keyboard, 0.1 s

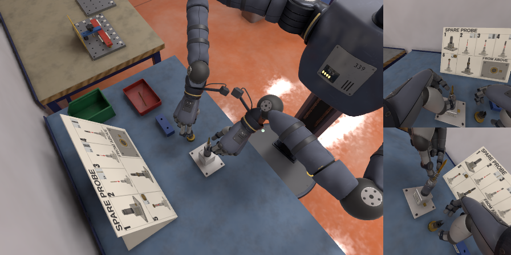R -14 807 436, 0 100 0, -41 0 -91, 41, tips 15 19 125, 24 75 126, 6 75 126, -10 40 66, -21 39 60. L 60 735 337, -51 83 24, 44 1 90, 13, tips 15 -27 124, 15 -67 126, 7 -43 73, -10 -41 64, -22 -40 57. Base. Camera 1723, -1 88 47, 100 1 0

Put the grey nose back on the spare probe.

R> f7 thumb 0 2 0 index 0 -2 0 middle 0 -2 0 L> d10 r13 s8
